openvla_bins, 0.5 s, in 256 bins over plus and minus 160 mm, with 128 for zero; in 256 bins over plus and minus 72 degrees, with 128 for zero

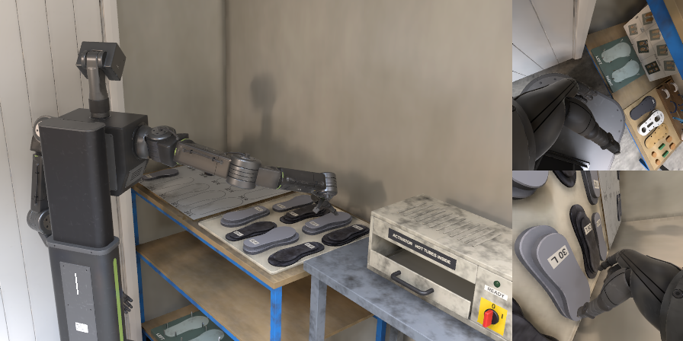R 247 133 2156, 50 61 62, -58 -29 76, 50, tips 13 -3 105, 13 82 106, 6 37 62, -8 34 55, -18 32 50. L -485 513 2381, 82 56 -12, 20 -47 -86, 81, tips 13 10 103, 18 -89 104, 3 -90 105, -10 -90 102, -24 -88 86. Base. Camera 1804, 0 -93 -36

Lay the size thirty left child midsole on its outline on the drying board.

130 148 134 128 128 128 156 128 128 128 128 128 128 128 128 128 128 128 128 128 128 128 128 128 128 128 128 128 255 128 128 128 128 128 128 128 128 128 128 128 128 128 128 128 128 128 128
